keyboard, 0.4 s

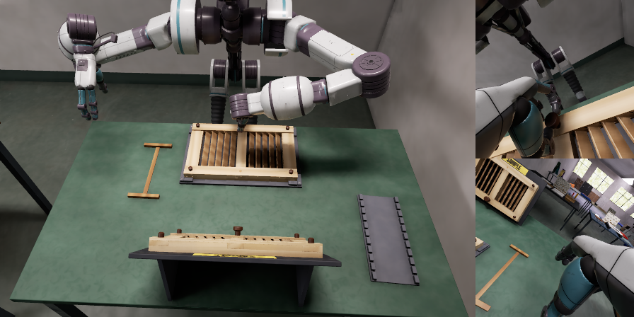R -501 776 921, 0 100 0, -4 0 -100, 119, tips 21 -14 152, 30 130 154, 6 130 155. L 16 1002 1033, 0 100 4, 14 4 -99, 5, tips 10 -40 133, 40 -75 135, 9 -56 86. Base. Camera 1055, 0 76 65, 100 0 0

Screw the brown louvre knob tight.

L> z7 thumb -2 14 2 index 2 -14 3
